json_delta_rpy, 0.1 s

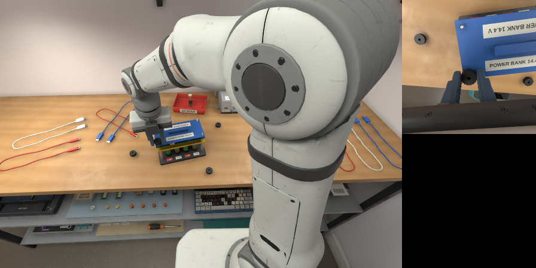R 393 286 119, 1 0 -100, 21 -98 0, 24. Base. Camera 2 149 582, 67 -1 -74, -1 -100 0

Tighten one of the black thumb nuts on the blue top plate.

{"arm": {"position": {"x": 0.4, "y": 0.2, "z": 0.0}, "rotation": {"roll": 0.1, "pitch": 0.1, "yaw": -12.7}, "grip": 0.16}}
